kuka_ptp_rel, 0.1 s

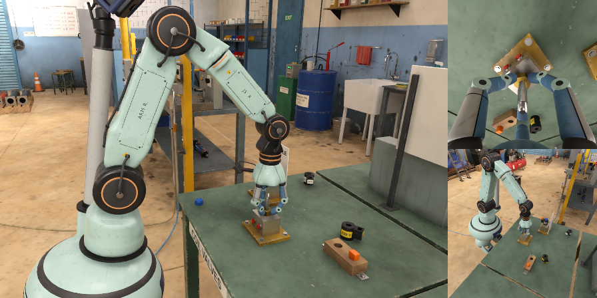R joints 5 6 122 2 42 -26, 359 -31 928, 0 1 -100, 94 35 0, 21, tips 0 -18 145, 16 10 146, -16 9 145. Torso joints 220. Base. Camera -68 -769 1410, 35 88 -33, 93 -36 1

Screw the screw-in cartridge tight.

PTP_REL {A1 0.09, A2 0.13, A3 -0.15, A4 0.25, A5 0.14, A6 11.74}
GRIP(6.6)
